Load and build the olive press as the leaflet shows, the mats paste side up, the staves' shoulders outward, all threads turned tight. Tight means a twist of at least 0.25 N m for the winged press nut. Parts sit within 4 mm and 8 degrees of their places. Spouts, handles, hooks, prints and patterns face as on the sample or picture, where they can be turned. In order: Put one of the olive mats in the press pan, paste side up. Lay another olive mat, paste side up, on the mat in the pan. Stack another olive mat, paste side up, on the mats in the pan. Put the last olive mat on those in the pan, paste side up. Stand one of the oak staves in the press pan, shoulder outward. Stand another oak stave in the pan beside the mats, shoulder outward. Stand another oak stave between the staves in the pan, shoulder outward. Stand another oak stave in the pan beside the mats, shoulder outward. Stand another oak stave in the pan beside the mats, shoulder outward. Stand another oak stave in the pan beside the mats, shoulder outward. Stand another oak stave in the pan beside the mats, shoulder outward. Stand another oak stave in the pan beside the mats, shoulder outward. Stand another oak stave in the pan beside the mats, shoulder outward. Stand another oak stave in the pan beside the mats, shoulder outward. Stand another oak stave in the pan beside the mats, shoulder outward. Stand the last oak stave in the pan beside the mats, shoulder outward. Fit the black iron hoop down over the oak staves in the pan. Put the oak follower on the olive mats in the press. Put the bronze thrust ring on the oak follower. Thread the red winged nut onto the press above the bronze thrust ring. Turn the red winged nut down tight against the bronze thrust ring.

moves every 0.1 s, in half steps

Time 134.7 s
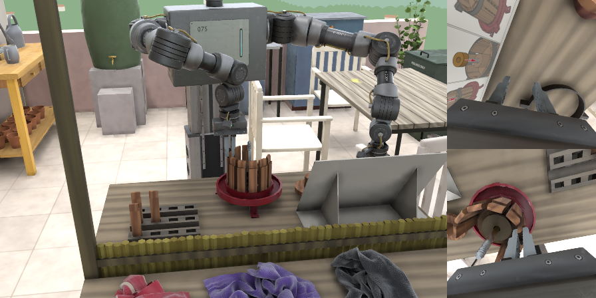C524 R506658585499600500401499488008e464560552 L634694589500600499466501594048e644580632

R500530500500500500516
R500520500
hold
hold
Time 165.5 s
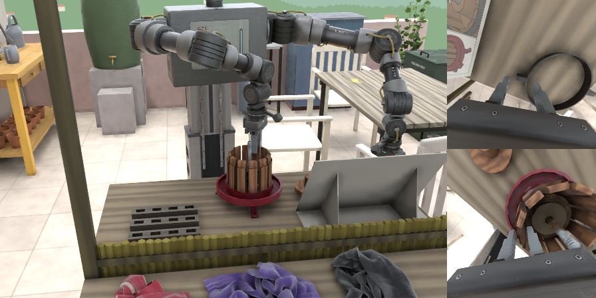C524 R529663603500600501461500408024e490565566 L650694602500600501466499594048e649579644

hold
hold
R499484498 L497508499500502500500
R499466498 L497520499
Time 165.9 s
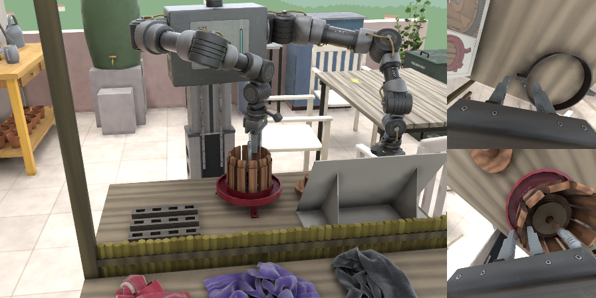C524 R529662603500600501461500408024e490564566 L650694602500600501466499594048e648579644

R497456499505506497500 L498530501
R494456501513512495500 L499536503497500499500
R486460499520518491500 L498534501
R476462495525522488516 L498526501500500500460
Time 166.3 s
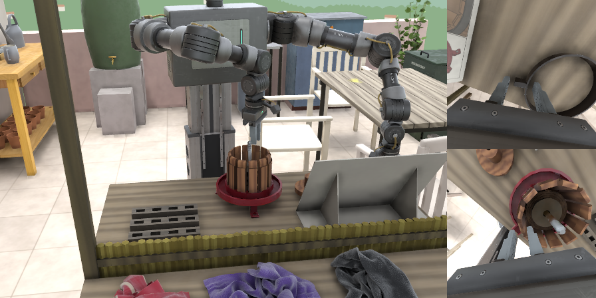C524 R528653603504600508454509412024e483560561 L649701602500600500467500594048e647583642

R468470493528524484500 L499512498500500500460
R464476491528526481500 L499502498500500500460
R463480492528526481500 L500500500500500500460
R465482492526524480500
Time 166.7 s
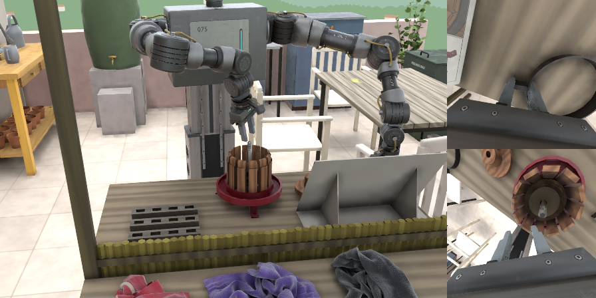C524 R522647601519595525442531425040e460564551 L649703602500600500467500594027e647585641

R464488491525524479500
R467492487525524479500
R467494487524524477500
R467496487523522475500
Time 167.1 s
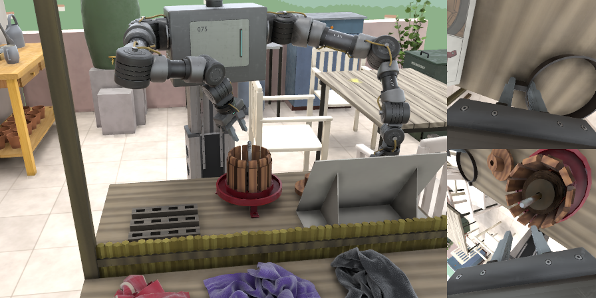C524 R515645599538586535437552442040e435574547 L649703602500600500467500594027e647585641

R467498487522522473500
R468500484522522473500
R468502484521522472500
R469502483520522470500
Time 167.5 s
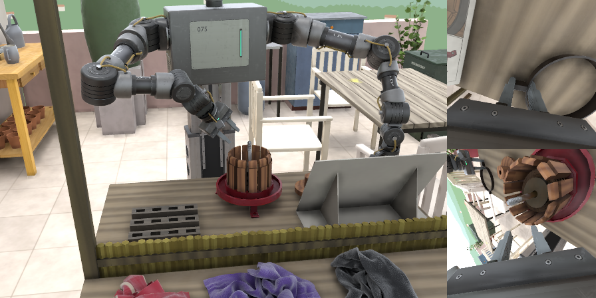C524 R508645596558571539441570461040e409586551 L649703602500600500467500594027e647585641

R469504483520522470500
R472506484517522469500
R474508483516522468500e407546564
R475508482516522468500 L500500500500500500500e500496496
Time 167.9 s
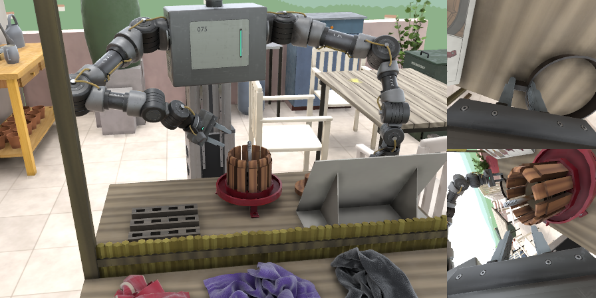C524 R503646593575554537451584476040e387597564 L649703602500600500467500594027e647585641

R476510479513522467500 Le499494494
R476512479511522468500
R476514479510522466500
R476514479510520466500
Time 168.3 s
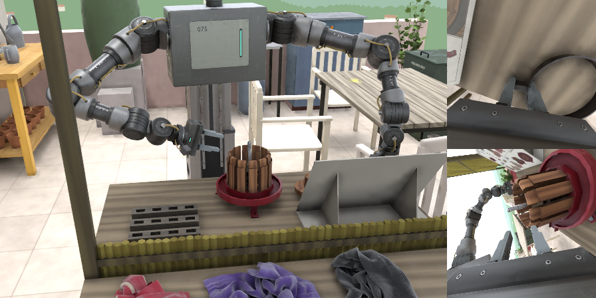C524 R497649588592529527472596492040e375604576 L649703602500600500467500595027e647584640

R476514479509520464500
R476514479508520465500
R478512485505518469500
R481508488503514477500
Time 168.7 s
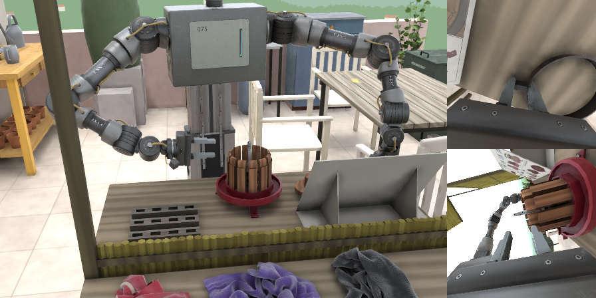C524 R493651585598508517492600499040e370612587 L649703602500600500467500595027e647584640

R489504493502508487500
hold
hold
hold
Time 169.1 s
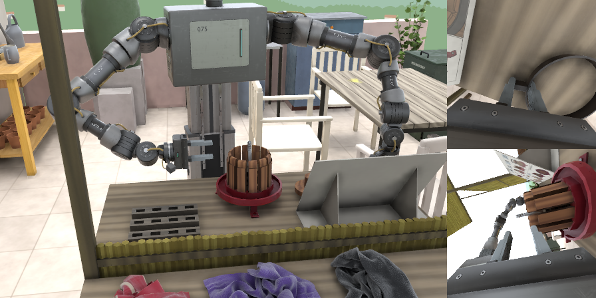C524 R491652583599500512500600500040e370614589 L649703602500600500467500595027e647584640

hold
hold
R501500502
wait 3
L498482501500498500500
L496462500500494500500
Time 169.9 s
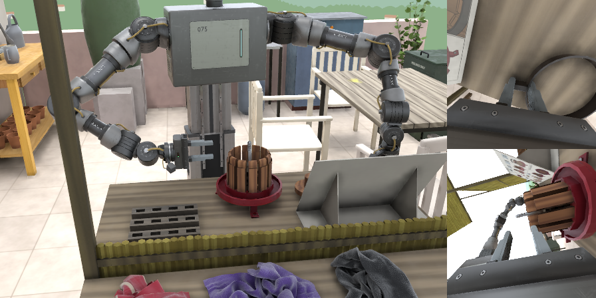C524 R491652584599500512500600500040e370614589 L649702602500600499467501594027e647583641

L474434499501484502500
L449416495503474501500
L426410492503468501500
L413416491503466501500
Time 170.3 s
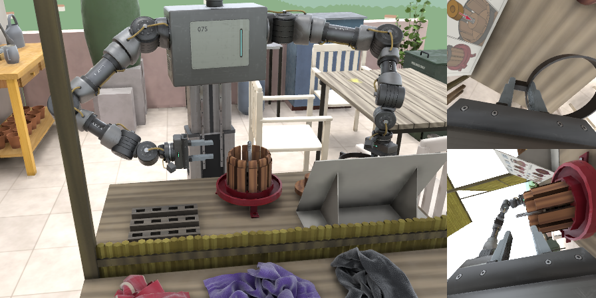C524 R491652584599500512500600500040e370614589 L641687601500600499452501588027e650576646

R500500500 L404424491503466501500
L404428491501466502500
L402430490501466502500e493472469
L400430491503466501500e485474451
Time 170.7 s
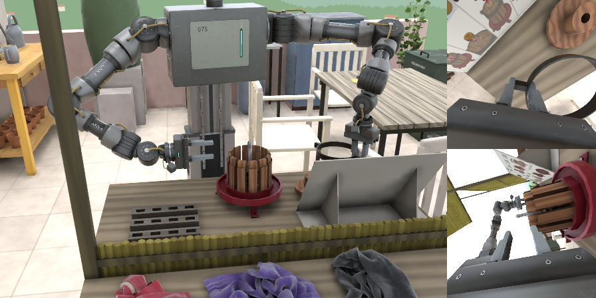C524 R492652584599500512500600500040e370614589 L619671599500600499430501571027e649570644

L399432490503466501500e482472441
L398430488501466502500e478470434
Re499504498 L400434491501466502500e470468429
Re499498498 L399432490501466502500e462460420
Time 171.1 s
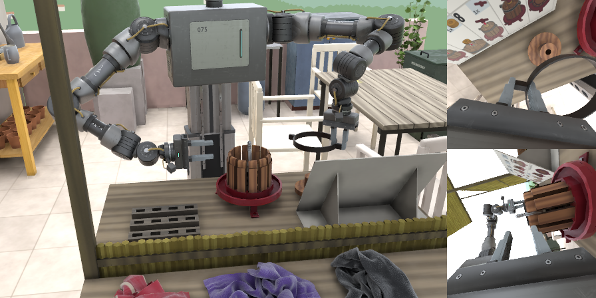C524 R491652584599500512500600500040e370614589 L599657597501600498415502552027e645564632

L397434491504464502500e450444411
L396436489504464502500e439438408
L393440488501466502500e430442409
L391446488501466502500e417436410
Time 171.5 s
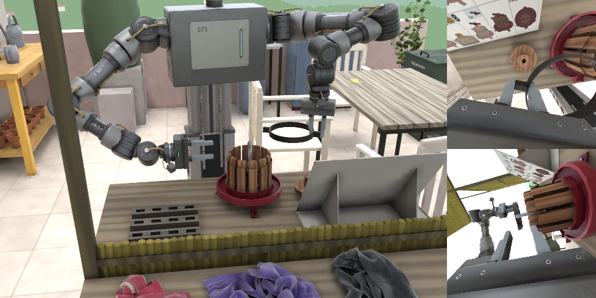C524 R491652584599500512500600500040e370614589 L578645595501600499405501530027e633553613

L388458487501466502500e404436411
L386472483502464503500e395452416
L386496483502464503500e395484420
L392520482501466502500e395514424
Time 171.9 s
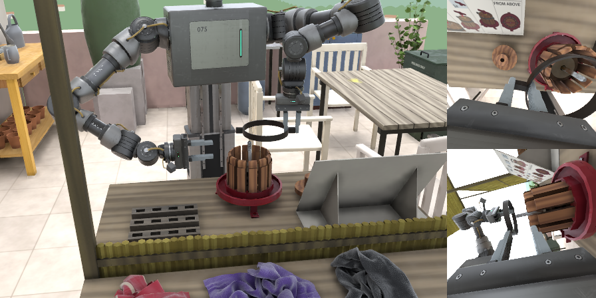C524 R491652584599500512500600500040e370614589 L556642592501600500400501505027e612544595

L412546484501470502500e412542438
L435558487499474503500e441556455
L466552494500482504500e473550478
L490540499e496538493
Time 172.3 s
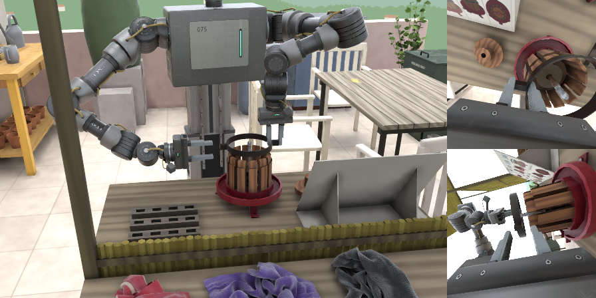C524 R491652583599500512500600500040e370614589 L544652589501600501401501489027e597553584

L503520501
hold
hold
L498498501
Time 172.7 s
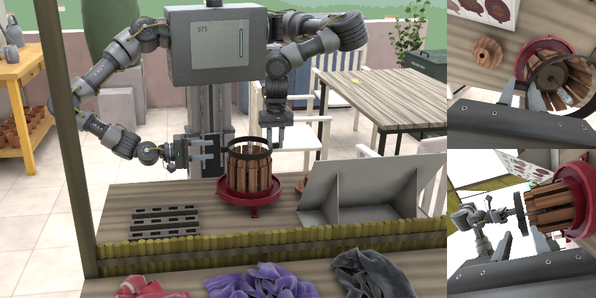C524 R491652584599500512500600500040e370614589 L545654590501600500401501489027e597556584

hold
R507502500 L500498500499500503500
R520504502
R533504504502500499500
